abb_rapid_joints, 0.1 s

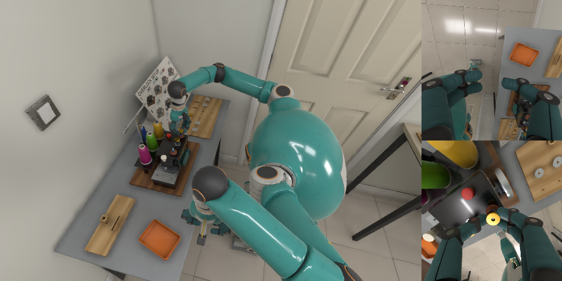R joints 116 41 -64 92 94 -102 -168, 501 -18 186, 0 0 -100, -42 -91 0, 16, tips 0 -16 145, 12 17 147, -12 16 147. L joints 104 145 -48 130 -47 102 27, 233 411 313, 1 0 -100, 100 8 1, 30, tips 0 24 129, 12 -23 131, -12 -23 131. Torso joints 370. Base. Camera 179 618 918, 17 -64 -75, -95 -30 4
T_ROB_R: MoveAbsJ [116.4,41.5,-63.6,92.3,94.2,-101.6,-167.7], vmax, fine, tool0;
T_ROB_R: g_MoveTo 15.7;
T_ROB_R: Set_thumb [0.0,-16.3,145.5];
T_ROB_R: Set_index [11.5,16.9,146.6];
T_ROB_R: Set_middle [-11.5,15.9,146.9];
T_ROB_L: MoveAbsJ [103.6,144.8,-47.6,130.2,-47.4,102.4,26.7], vmax, fine, tool0;
T_ROB_L: g_MoveTo 29.8;
T_ROB_L: Set_thumb [0.0,24.3,129.5];
T_ROB_L: Set_index [11.5,-22.6,130.8];
T_ROB_L: Set_middle [-11.5,-22.6,130.8];
Set_torso [369.9];
Set_base [0.0,0.0,0.0];

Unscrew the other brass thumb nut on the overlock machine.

T_ROB_R: MoveAbsJ [116.4,41.5,-63.6,92.2,94.3,-101.6,-162.6], vmax, fine, tool0;
T_ROB_R: g_MoveTo 18.7;
T_ROB_R: Set_thumb [0.0,-18.9,145.5];
T_ROB_R: Set_index [11.5,18.4,146.7];
T_ROB_R: Set_middle [-11.5,18.0,146.9];
T_ROB_L: g_MoveTo 29.6;
T_ROB_L: Set_thumb [0.0,24.1,129.4];
T_ROB_L: Set_index [11.5,-22.5,130.9];
T_ROB_L: Set_middle [-11.5,-22.5,130.9];
